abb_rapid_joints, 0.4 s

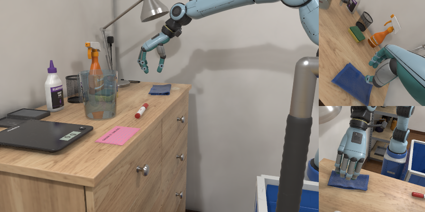R joints -77 15 9 80 16 40 -46, 383 739 984, 20 5 -98, -33 94 -2, 36, tips 18 29 148, 25 83 149, 5 83 149, -15 84 145, -33 86 130. Camera -811 343 1156, 92 28 -26, 29 -96 0
MoveAbsJ [-76.9,15.3,9.0,79.9,15.8,40.2,-45.6], vmax, fine, tool0;
g_MoveTo 36.4;
Set_thumb [17.5,28.8,148.0];
Set_index [25.0,82.8,149.4];
Set_middle [5.0,83.1,149.1];
Set_ring [-14.7,83.7,144.8];
Set_little [-32.6,86.0,130.0];

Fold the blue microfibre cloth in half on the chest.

MoveAbsJ [-77.1,15.3,8.9,79.8,15.6,40.6,-45.2], vmax, fine, tool0;
g_MoveTo 48.1;
Set_thumb [17.6,22.8,148.0];
Set_index [25.0,88.7,149.3];
Set_middle [5.0,88.9,149.1];
Set_ring [-14.7,89.5,144.8];
Set_little [-32.8,91.8,130.0];
